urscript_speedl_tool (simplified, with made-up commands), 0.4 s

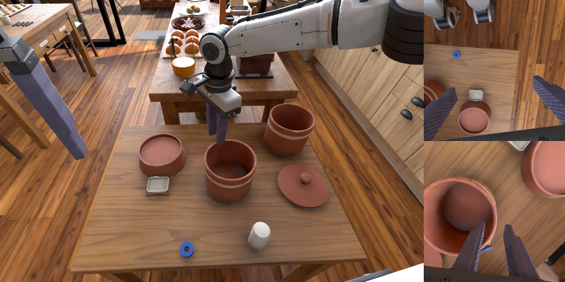R 14 428 422, 0 100 1, -54 0 84, 32. L -239 197 156, 0 100 0, -97 0 -26, 128. Base. Head -15 47. Camera 589, 0 73 68, 100 0 0

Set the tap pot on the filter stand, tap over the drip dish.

right: speedl(in_tool([0.002, 0.002, 0.122, 0.00, 0.00, 0.00]), a=5)
right: rq_move(191)
left: speedl(in_tool([0.000, 0.000, 0.000, 0.00, 0.00, 0.00]), a=5)
left: rq_move(0)
set_base([0.000, 0.000, 0.000])
set_head([0.00, 0.00])
